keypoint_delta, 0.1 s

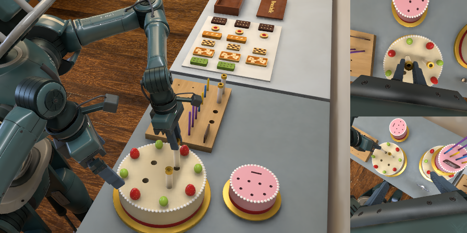R -133 572 523, 38 91 18, 43 0 -90, 110. L 4 770 774, 23 97 -8, -32 0 -95, 21. Base. Camera 1822, 0 66 75, 100 0 0

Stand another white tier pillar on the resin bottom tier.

L502505499498501506495501497 B500500500
